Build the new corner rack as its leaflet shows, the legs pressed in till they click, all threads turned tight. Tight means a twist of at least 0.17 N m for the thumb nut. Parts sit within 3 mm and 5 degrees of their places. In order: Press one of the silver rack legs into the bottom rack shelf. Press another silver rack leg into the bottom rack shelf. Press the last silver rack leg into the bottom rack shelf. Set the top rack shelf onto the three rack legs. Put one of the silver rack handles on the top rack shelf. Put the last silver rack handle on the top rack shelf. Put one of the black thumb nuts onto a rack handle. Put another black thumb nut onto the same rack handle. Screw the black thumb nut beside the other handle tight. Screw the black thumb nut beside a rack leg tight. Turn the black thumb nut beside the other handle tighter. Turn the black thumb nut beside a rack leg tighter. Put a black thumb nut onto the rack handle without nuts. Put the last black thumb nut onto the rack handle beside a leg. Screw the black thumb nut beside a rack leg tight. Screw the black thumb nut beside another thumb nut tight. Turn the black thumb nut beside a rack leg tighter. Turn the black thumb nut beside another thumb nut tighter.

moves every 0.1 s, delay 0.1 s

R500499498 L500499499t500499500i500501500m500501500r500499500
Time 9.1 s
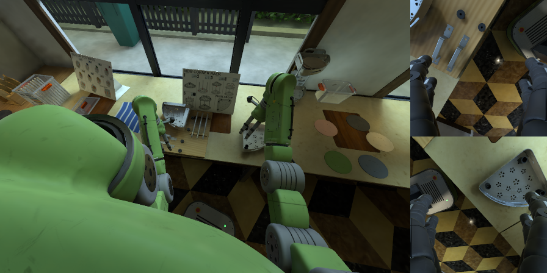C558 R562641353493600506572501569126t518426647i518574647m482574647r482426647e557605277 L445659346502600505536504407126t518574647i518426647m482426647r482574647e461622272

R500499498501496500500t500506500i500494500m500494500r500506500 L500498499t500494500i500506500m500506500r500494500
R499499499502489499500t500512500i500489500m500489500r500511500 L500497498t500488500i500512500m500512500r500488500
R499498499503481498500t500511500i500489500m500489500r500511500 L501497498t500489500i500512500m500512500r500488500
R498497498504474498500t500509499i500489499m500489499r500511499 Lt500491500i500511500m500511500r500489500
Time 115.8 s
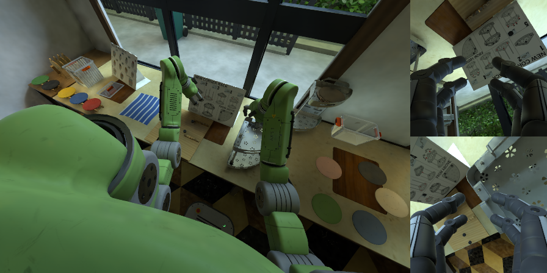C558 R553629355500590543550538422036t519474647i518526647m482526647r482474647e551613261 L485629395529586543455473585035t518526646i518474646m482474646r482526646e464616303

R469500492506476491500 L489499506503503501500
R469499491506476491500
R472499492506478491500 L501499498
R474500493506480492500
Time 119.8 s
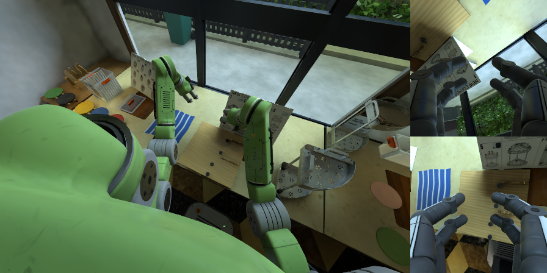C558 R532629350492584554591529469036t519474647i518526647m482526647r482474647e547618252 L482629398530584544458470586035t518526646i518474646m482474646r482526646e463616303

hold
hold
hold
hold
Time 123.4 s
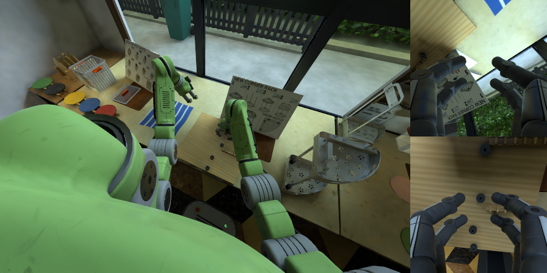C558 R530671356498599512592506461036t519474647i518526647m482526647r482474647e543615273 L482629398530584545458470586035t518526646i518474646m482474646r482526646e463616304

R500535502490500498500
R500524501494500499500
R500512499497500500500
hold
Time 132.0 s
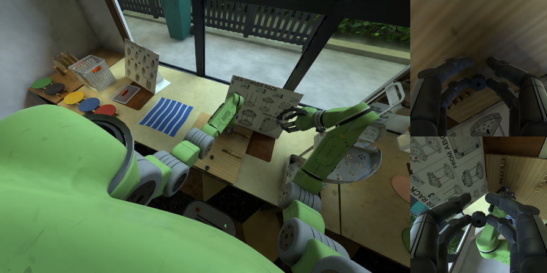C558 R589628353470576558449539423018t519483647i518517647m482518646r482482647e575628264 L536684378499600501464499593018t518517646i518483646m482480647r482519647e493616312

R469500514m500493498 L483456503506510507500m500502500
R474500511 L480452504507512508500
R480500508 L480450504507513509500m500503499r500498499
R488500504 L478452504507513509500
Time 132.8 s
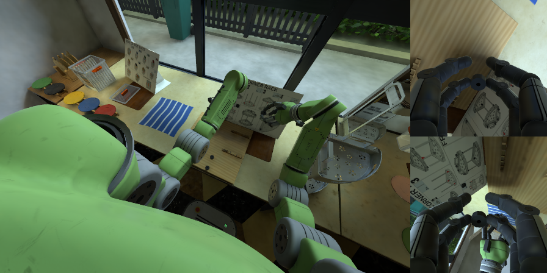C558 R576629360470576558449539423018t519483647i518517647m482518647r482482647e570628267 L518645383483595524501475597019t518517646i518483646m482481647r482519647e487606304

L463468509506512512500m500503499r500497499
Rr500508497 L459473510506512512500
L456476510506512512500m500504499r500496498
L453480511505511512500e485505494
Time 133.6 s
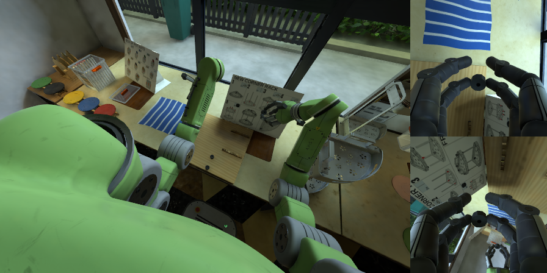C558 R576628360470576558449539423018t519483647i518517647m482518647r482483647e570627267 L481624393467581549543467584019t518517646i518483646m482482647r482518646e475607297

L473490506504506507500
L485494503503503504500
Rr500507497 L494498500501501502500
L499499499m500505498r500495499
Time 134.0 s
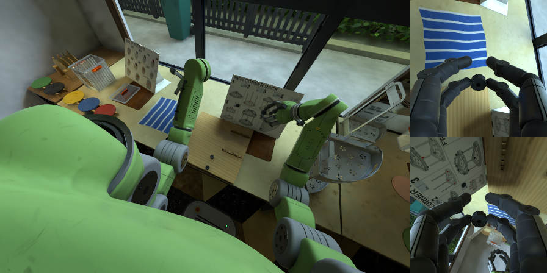C558 R576628360470576558449539423018t519483647i518517647m482518647r482482647e571628267 L471620396464576555552468579019t518517646i518483646m482482647r482518646e472609296

hold
Rm500491497
hold
Rr500508497
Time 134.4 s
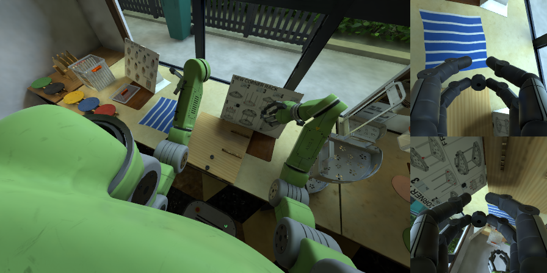C558 R576628360470576558449539423018t519483647i518517647m482518647r482482646e570628267 L471620396464575555552468579019t518517646i518483646m482482646r482519647e472609296

R500499498 L500499498m500505499
hold
hold
Lr500494498
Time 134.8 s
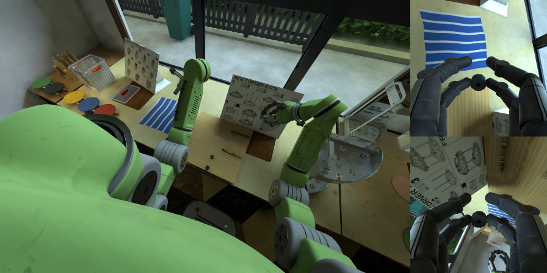C558 R576628360470576558449539423018t519483647i518517647m482518647r482482646e570628267 L471620395464575555552468579019t518517646i518483646m482482647r482518647e472609296

R500496499 L500496499
R499491499e501493501 L500490499e501491501
R499484499e501486501 L500483498e501484501
R500477498m500491497e501481503 L500477498e501480502
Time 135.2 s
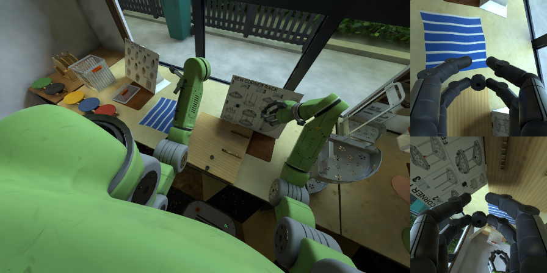C558 R576627360470576558449539424018t519483647i518517647m482518647r482482646e570627267 L471619395464575555552468579019t518517646i518483646m482482647r482518647e472608296

R500478498m500491496r500508498e501481503 L500479498e501482503
R500481499e501482501 L500482499e501483502
R500482499e500482501 L500483499e501483501
R500482499m500491497e500483500 L500483499e500483501
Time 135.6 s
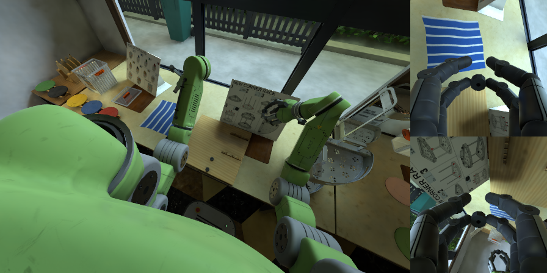C558 R576626360470576558449539423018t519483647i518517647m482517646r482481647e571627268 L471618395464575555552468579019t518517646i518483646m482482647r482518647e473607297

R500483499e500483500 L500483499e500483501
R500483499e500483500 L500483498e500483501
R500482498m500492498r500509497e500483501 L500482498m500506498e500483501
R500483498e500484501 L500483498e501484501
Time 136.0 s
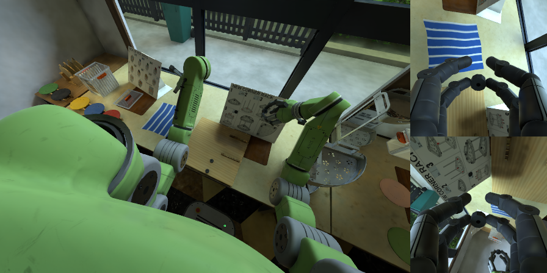C558 R576626360470576558449539423018t519483647i518517647m482517646r482481647e571627268 L471618395464575555552468579019t518517646i518483646m482482647r482518647e473607296

R500485499e500484500 L500484499e500485501
R500483499r500509497e500483501 L500483499r500493498e500483501
R500482499e500483501 L499482499e500483501
R500484499m500492498r500510497e500484500 L499484498e500485501
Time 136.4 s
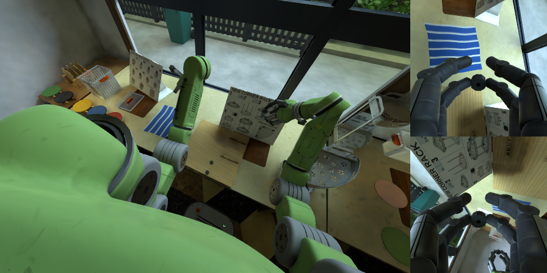C558 R576626360470576558449539423018t519483647i518517647m482518646r482482647e571627268 L471618395464575555552468579019t518517646i518483646m482482647r482518647e472607296

R499490498e499486498 L500489498e500487500
R499495498
L500499499r500493499
R500500499
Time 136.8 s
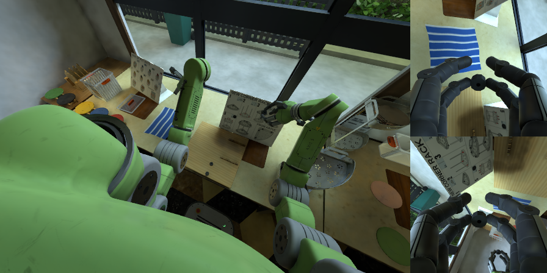C558 R576628360470576558449539423018t519483647i518517647m482518647r482482647e570627267 L471620395464576554552468579019t518517646i518483646m482482647r482518647e472608296

Lm500507498
Rm500491497
hold
Lr500493497
B500495500
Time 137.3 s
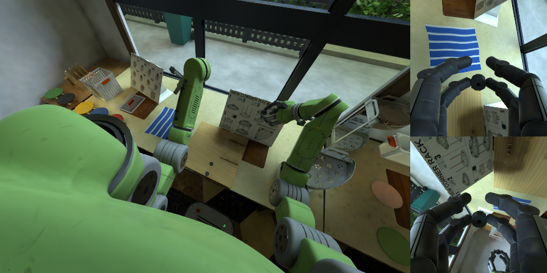C558 R576627360470576558449539423018t519483647i518517647m482518647r482482647e570627267 L471620395464576555552468579019t518517646i518483646m482482647r482518647e472608296

Rm500490497 B500485500
Rr500508497 B500474501
B500464501
B500455500
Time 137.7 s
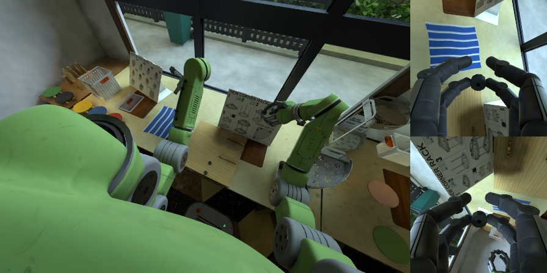C558 R577627359471576558449539423018t519483647i518517647m482518647r482482647e575627265 L472620395464576554552468579019t518517646i518483646m482482647r482518647e477608294

B500448500
B500443500
B500440501
B500439501
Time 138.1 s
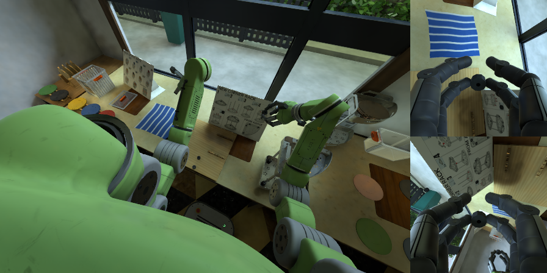C558 R576627360470576558449539423018t519483647i518517647m482518647r482482646e573627266 L472619395464575555552468579019t518517646i518483646m482482647r482518647e475608295

B500441501
Lr500494497 B500443500
Lm500508498 B500448500
B500455500
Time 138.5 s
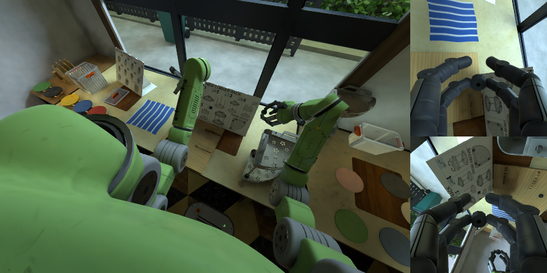C558 R576627360470576558449539423018t519483647i518517647m482518647r482482646e572627266 L471619395463575555552468579019t518517646i518483646m482482647r482518646e474608295

B500463500
B499473500
Lr500493498 B499484501
Lm500507498 B500494500
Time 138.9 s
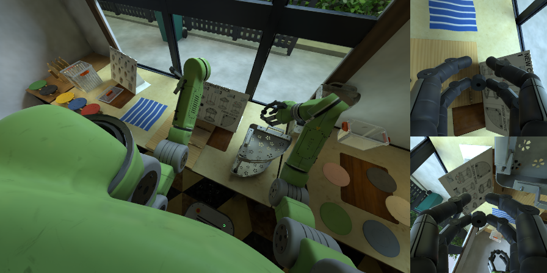C558 R575628360470575558449539423018t519483647i518517647m482518647r482482646e568627268 L470619396463575555553468579019t518517646i518483646m482482647r482518646e470608297

hold
R497499501r500509498
hold
Lr500492499
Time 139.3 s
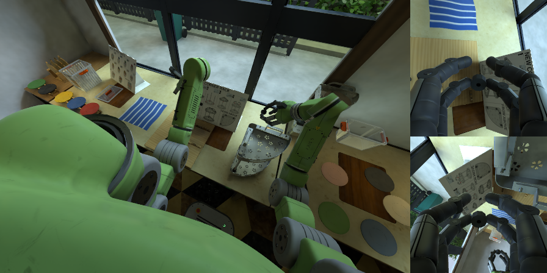C558 R576627360471576558449539423018t519483647i518517647m482518647r482482647e571627267 L471620395464576554552468579019t518517646i518483646m482482647r482518646e473608296

Rm500491496
hold
Rr500510497
Rr500510496
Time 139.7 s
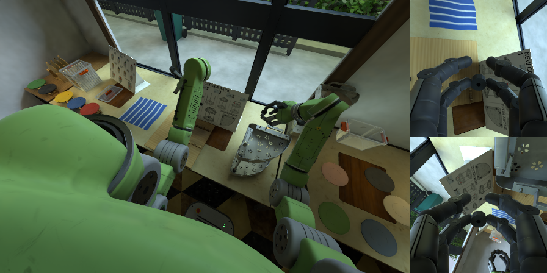C558 R576627360470576558449539423018t519483647i518517647m482517646r482482647e570627268 L471619395463575555552468579019t518517646i518483646m482482647r482518647e472608296

Lm500507497
Rm500492497 Lr500492497
hold
Rm500491498
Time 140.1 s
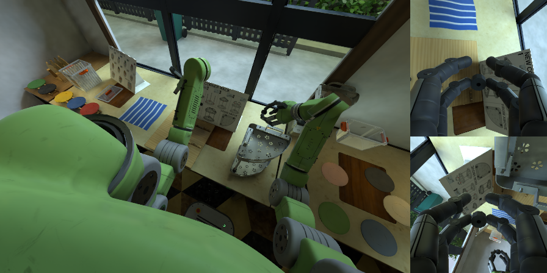C558 R576627360470576558449539423018t519483647i518517647m482518646r482482647e571627267 L471620395464576554552468579019t518517646i518483646m482482646r482518647e473608296

R503499497499498499500 L505499496500499499500
R508500495498495496500 L514500493499497497500e506501503
R514501493496491492500 L524502489498495494500e510502507
R520502491493487488500e505492505 L534504486497493491500r500493497e512498506
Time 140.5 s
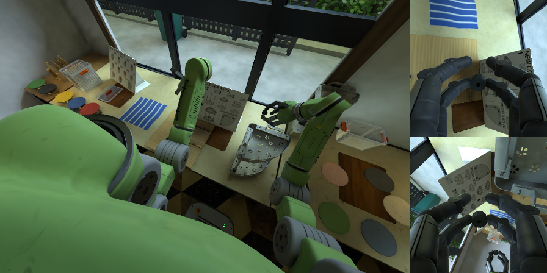C558 R578628359471578555455539420018t519483647i518517647m482518647r482483646e572625269 L475620394464577553549467581019t518517646i518483646m482482646r482517647e475609297

R524502489492484486500 L542504483496492489500
R525502488491483485500 L545505481496491488500m500508498
R526501488491482484500m500490497 L546504481496491488500
R526502487490481484500r500508497 L546505481496491488500
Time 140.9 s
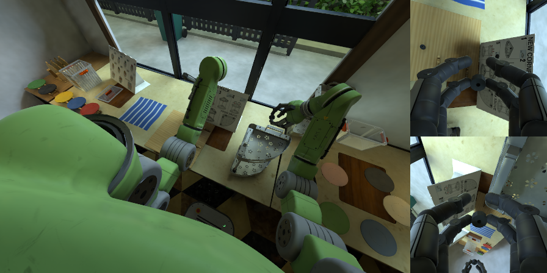C558 R589630354477589539483536408018t519483647i518517647m482518647r482483646e576618273 L493623386471585545533465588019t518517646i518483646m482482646r482518646e480606298

R526502487490481484500 L545505480496490487500
R525503487491482483500 L545505480496490487500
R524503487491482483500 L545504481495491488500r500493498
R523503487492483484500e499490502 L545505481495491489500e516491505
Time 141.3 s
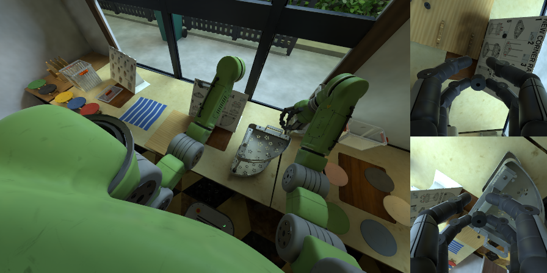C558 R600632348491597521516522404018t519483647i518517647m482518647r482482646e576608275 L514625378481591536513466593019t518517646i518483646m482482647r482518646e487604300

R520505489492485488500 L546505481494490489500
R513510493491490493500 L546506481493489490500
R507514496491495497500 L546505481494489490500m500508497
R503517499492498501500 L545505481494490490500
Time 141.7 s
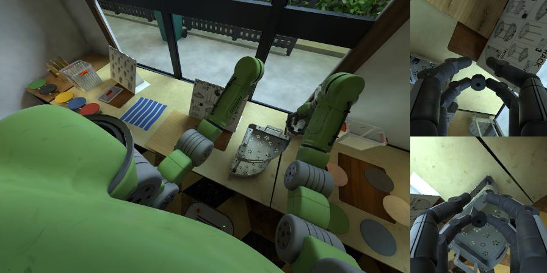C558 R608636345502600508536506407018t519483647i518517647m482518647r482482646e577605277 L534629370490596525493474596019t518517646i518483646m482482647r482518646e495601302

R500514499494499502500m500490496 L544505481493490490500
R499507499497500501500 L545504482493489490500
L544504482493489490500
R498498498r500509497 L542504481494490490500m500508498
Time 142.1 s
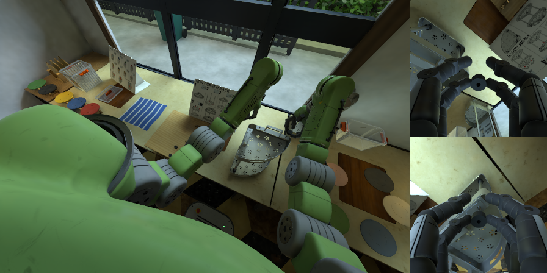C558 R609641344500600500537500407018t519483647i518517647m482517646r482482647e577604278 L555631362500599515475486596019t518517646i518483646m482482646r482518647e504601304

Rm500491497 L536506484494491492500
L525510489494494497500
Rr500510497 L514515494494497501500
L505518498494499504500
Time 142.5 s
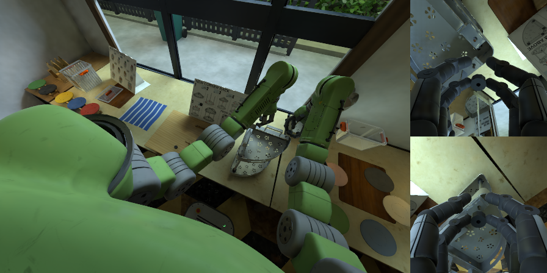C558 R609641344500600500537500407018t519483647i518517647m482517646r482482647e577605278 L569635356505600505463497593019t518517646i518483646m482482647r482518647e511601307

Rm500492497 L500515500495499504500
L498507500498500502500
hold
hold
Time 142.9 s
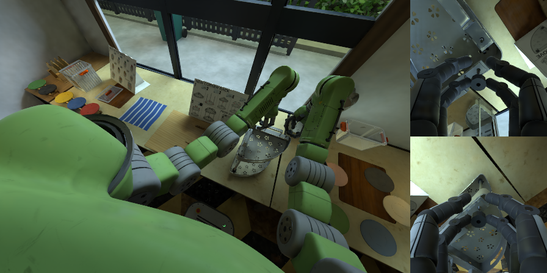C558 R609641344500600500537500407018t519483647i518517647m482518646r482482647e577604278 L570641356500600500462500593019t518517646i518483646m482482647r482518647e513601307

Rm500492498r500510497
Lm500508497
hold
L498500501
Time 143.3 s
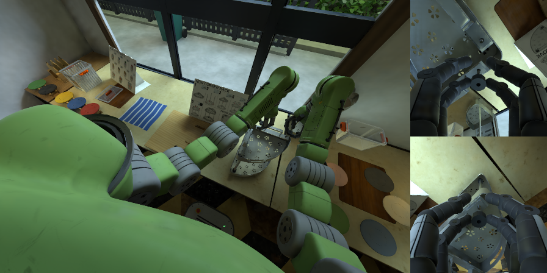C558 R609641344500600500537500407018t519483647i518517647m482518647r482483646e577605278 L570641356500600500463500593019t518517646i518483646m482482647r482518647e513601308

Rm500491497
hold
Rm500490497
hold
hold
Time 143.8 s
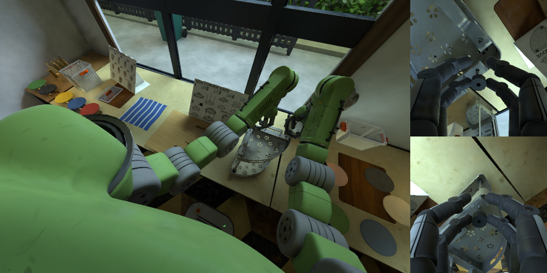C558 R609641344500600500537500407018t519483647i518517647m482518647r482483646e577604278 L570641356500600500463500593019t518517646i518483646m482482646r482518647e513601308

R499503498 L499503498r500492498
R499508498 L499507497
R499510499r500509498 L499509497
R498509499e500503501 L499508499
R498509499500500500500 L499509499
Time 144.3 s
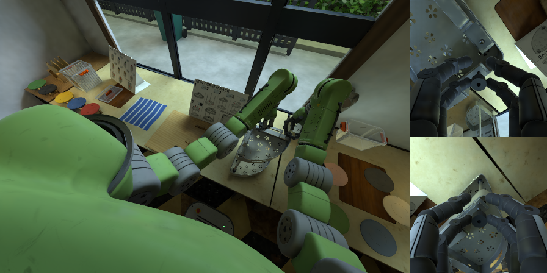C558 R609644344500600500537500407018t519483647i518517647m482518647r482482647e577607278 L570644355500600500463500593019t518517646i518483646m482483646r482518647e513603307

R498509498r500509497 L498508499
R499505498 L498506499
R498501499 Lm500507498r500491497
R498501499m500490496
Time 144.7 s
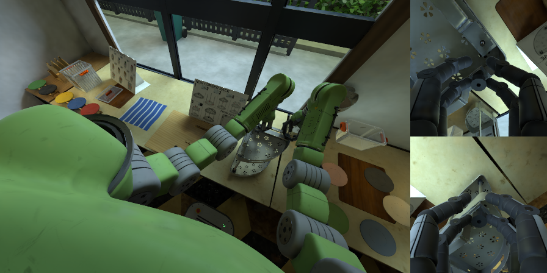C558 R609648344500600500537500407018t519483647i518517647m482518647r482483647e577609277 L570648356500600500463500593019t518517646i518483646m482483646r482518647e512605307

Rr500508497
Rt500503500i500498500m500493498r500506498 L498500499500503500500t500498500i500501500m500504499r500494498
Rt500503499i500496499m500494499 L498500502500521500500i500502500r500495499
Rt500507498i500490497m500489497r500511497 L497500505500542500500t500494498i500508498m500509497r500490497
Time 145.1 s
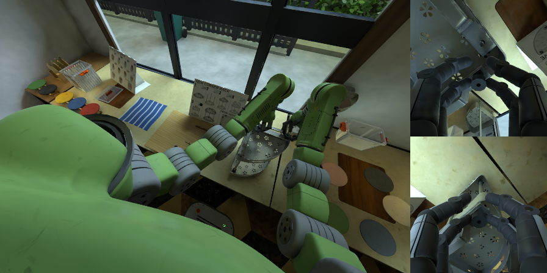C558 R609648344500600500537500407017t519484647i518517647m482518646r482483647e577609277 L570648356500600500468500595018t518516646i518483646m482482646r482518647e512605308

Rt500510495i500485493m500482493r500518493 L498500507500553500500t500491496i500514495m500516494r500483494
Rt500512494i500483492m500479491r500521491 L500500507500555500500t500488495i500517492m500520492r500478491
Rt500508496i500489494 L502499507500555500500t500492496i500513494
Rt500503499i500496499m500482493r500517493 L503500506500555500500t500496498i500507497
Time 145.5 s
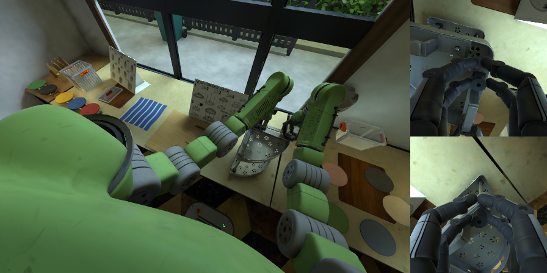C558 R609648344500600500537500407000t519493643i518505642m482518646r482484646e577609277 L570648359500600500543500590000t518507643i518495642m482483646r482518647e513600310

Rt500495502i500506503m500493498r500507498 L504499505500556500500t500502501i500498501m500512496r500487496
Rt500494503i500508504m500494499r500505499 L505499503500553500500t500506502i500492503m500505498r500494498
Rt500495502i500507503 L503499501501535499500t500507503i500490504m500503499r500496499
Rt500502499i500498499m500488496r500512496 L500499500501514499500t500510502i500488503m500499499r500500499
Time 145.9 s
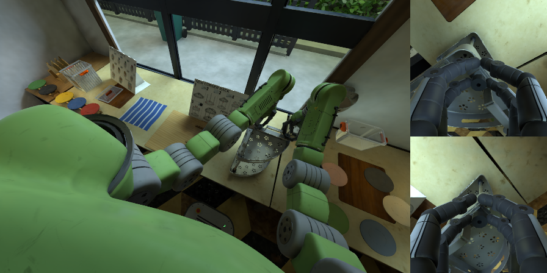C558 R609648344500600500537500407006t519488645i518510644m482519647r482483647e577609277 L572648361499600499594501534003t518511644i518492643m482482646r482518647e515594311

R498500498500501500500t500509496i500488494m500480492r500519492 Lt500510502i500488502m500496500r500504500
R499500498500504500500t500510495i500486493m500478491r500521491 L498500499500497500500m500495500r500504500
R499500495500521500500t500506497i500491495 L496499497500478500500r500504500
R499500492500542500500t500499501i500501501m500487496r500513496 L493498496500457500500r500502500
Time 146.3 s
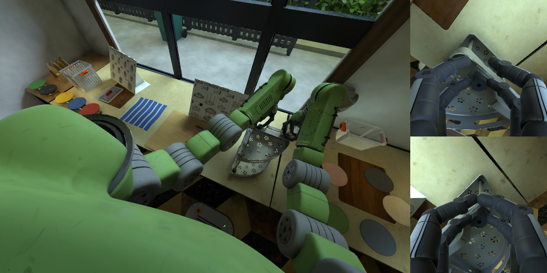C558 R609648344500600500531500405000t519493643i518505642m482518646r482484646e577609277 L572648361500600500594500533027t518522647i518479646m482479646r482522647e514596311

R498500490500553500500t500494503i500508504m500495499r500505499 L492499494500447500500
R497500490500555500500 L492500493500445500500
R495500491499556500500t500498501i500504502m500492498r500508498 L494500492500445500500
R493500491499556501500t500505498i500493497m500485495r500516494 L496499492500445500500t500498500i500501500m500502500r500498500
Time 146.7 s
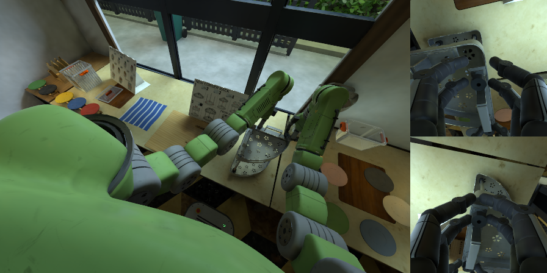C558 R608648341500600501456501410007t519488645i518511645m482518647r482482647e576613275 L570648359500600500543500590028t518522647i518478646m482477646r482523647e512602309

R492500493500555500500t500510495i500486493m500479491r500522491 L498499491499446500500t500495500i500504500m500504500r500495500
R492500494500553500500t500508496m500480492r500521491 L499499491499448500500t500495500m500504500
R493500496499535500500t500501499i500497498m500485494r500516494 L499499494500465500500t500495500i500504500m500504500r500495500
R496499498499514500500t500492502i500508502m500496498r500505498 L499499497500486500500t500496500i500504500m500504500r500499500
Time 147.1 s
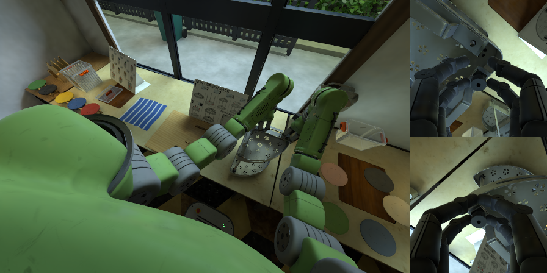C558 R606648338500600501406500467000t519493643i518505642m482517646r482483647e575613273 L570648356501600500468500595021t518518647i518481646m482480646r482520647e512606307

Rt500485503i500517504m500504500r500496500 Li500504500m500499500
R499500499500497501500i500517504m500506500r500495500 L498499500500504500500t500499500i500501500m500502500r500497499
R501499500500478500500i500512503m500506501r500495500 L498499502500522500500t500496498i500505498m500508497r500490497
R504499502500457500500t500497501m500504501 L498499505500542500500t500491496i500512495m500515494r500484494
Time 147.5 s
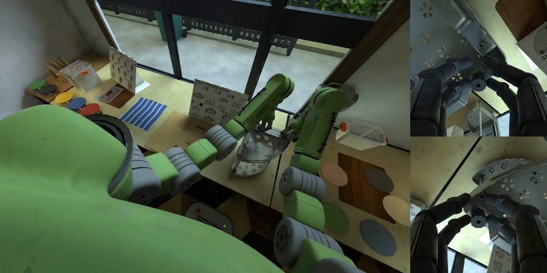C558 R606648338499600500406499467024t519479646i518519646m482521646r482479647e575613273 L570648356500600500469500595014t518514647i518484646m482480647r482519647e512605307

R505498504500447500500m500501501r500499500 L498499507500553500500t500488494i500517492m500520491r500478491
R505498505500446500500m500499500 L500499508500555500500t500491496i500513494m500520492
R503498506501446500500 L502499507500555500500i500507497
R502499507501445500500t500502500i500498500m500497500r500502500 L503499506501555499500t500501501i500499501m500511497r500488496
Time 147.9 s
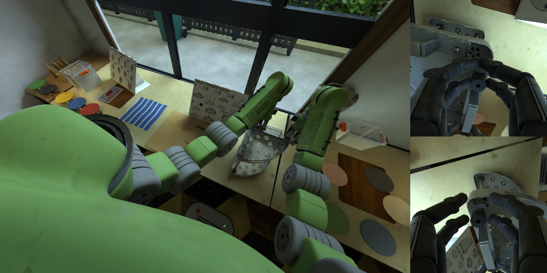C558 R608648340499600499456499410029t519477647i518522647m482523647r482477647e576608274 L570648359500600499544501590000t518506643i518494642m482482646r482518646e513600310

R500498507501445499500t500505500i500495500m500494500r500505500 L504499504501555499500t500506502i500492503m500504499r500495498
R498498506501448499500t500505500r500505500 L504498503500552500500t500506502i500492503r500495499
R497498504501465500500t500505500i500495500m500494500r500505500 L503498501500535500500t500506502i500492503m500503499r500497499
R498499501500486500500t500505500i500495500m500499499r500505500 L500499500501514499500t500508502i500492502m500499500r500500499
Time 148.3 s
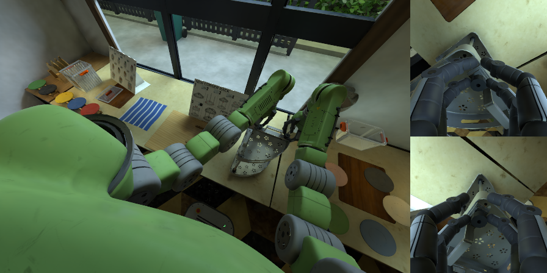C558 R609648344500600500532500405020t519482647i518518647m482519647r482481647e576603276 L572648361499600499594501534008t518512645i518488644m482481646r482519647e515594311

Rt500503499i500496499m500493498r500505499e498477497 Lt500510502i500491502m500497501r500503500
R499499498500504500500t500506497i500490496m500487495r500511496 L498499499500497500500m500496500r500504500
R499499495500522500500t500510495i500485493m500480492r500518492 L495499497500478500500t500505500i500495501
R500499493500543499500t500510495i500485493m500479491r500520491 L493499495500457500500m500498500
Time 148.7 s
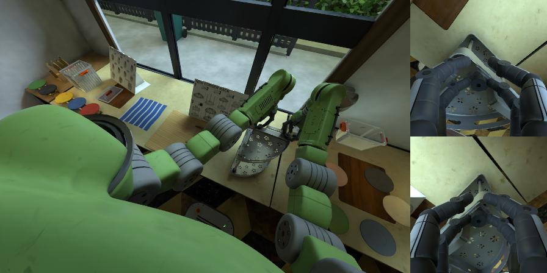C558 R609648344499600499532500405007t519488645i518511645m482518647r482482647e576604276 L573648361500600500594500533026t518521647i518479647m482478647r482522647e514596310

R499499491500553499500t500506497i500491495 L492499494500447500500
R497498490500555500500t500501500i500497499m500483493r500516494 L493499493500445500500
R495499491500555500500t500494502i500507503m500493498r500505498 L494500491500445500500
R494499492500555500500t500493503i500509504m500495499r500503499 L496500491500446500500t500498500i500503500m500503500r500498500
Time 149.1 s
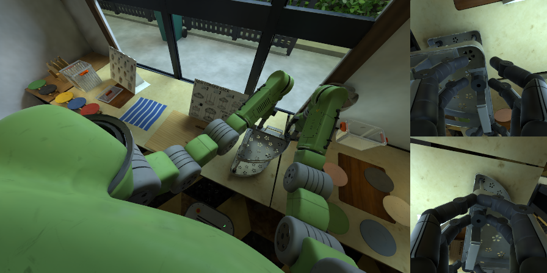C558 R608648340500600500456500410000t519492643i518505642m482517646r482483646e575609273 L570648359500600500543500590029t518523646i518478647m482477647r482523647e512602309

R493499493500555500500t500496502i500506503m500493498r500506498 L497500491499446500500t500496500i500505500m500505500r500495500
R492499495500552500500t500502499i500498499m500488496r500512496 L499499491499448500500t500496500i500506500m500505500r500495500
R494499497500534501500t500501499i500499499m500492497r500509497 L500499493500465500500t500496500m500502500r500495500
R497499498500514501500t500495501i500506501m500500499r500502499 L499499497500486500500t500499500i500503499m500504499r500497499
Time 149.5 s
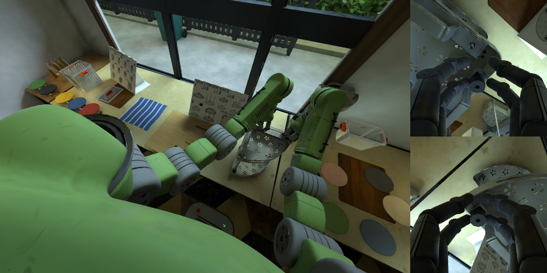C558 R606648338500600500406500467006t519488645i518510644m482516646r482481647e574613272 L570648356500600500468500595021t518519646i518482647m482480647r482519647e512606307

Rt500490502i500513503m500506500r500497500 Lt500496498i500508496m500510496r500492496
Rt500490502m500506500r500496500 Lt500491496i500514493m500517493r500485493
Rt500494501m500506500r500496500 L498498499500500500500t500489495i500516492m500520491r500482492
Rm500503500r500498500 Lt500492497i500511495m500519492
